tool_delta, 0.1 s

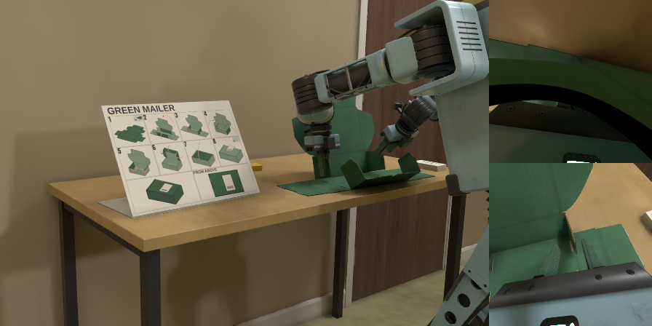R 480 284 1817, -30 68 67, 87 -10 48, 42. L 264 345 1715, 10 98 -15, 84 0 55, 2. Base. Camera 379, 0 18 98, 100 -1 0

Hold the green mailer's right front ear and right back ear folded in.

R461508481513502500500 L497499515501520500498 B500500500
